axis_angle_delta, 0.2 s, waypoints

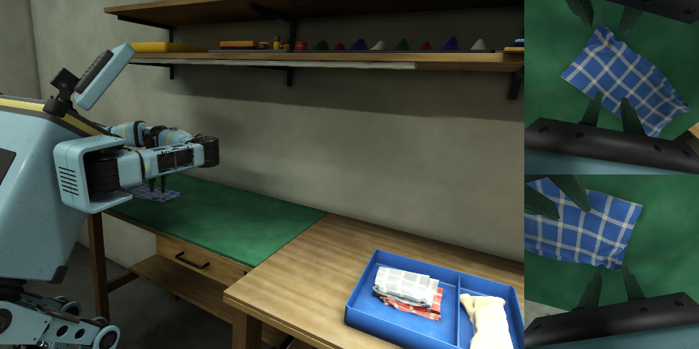R 474 -27 57, 5 5 -100, 47 -88 -2, 36. L 558 52 64, -7 -1 -100, -45 89 2, 33. Base. Camera -477 -1053 513, 84 47 -27, 50 -86 5

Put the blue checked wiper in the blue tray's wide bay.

right position: 0.2 -0.1 -0.4; rotation: 0.05 0.06 -1.00 8.5
left position: 1.0 -2.4 -0.6; rotation: 0.06 -0.05 -1.00 8.5
base: 0.0 0.0 0.0
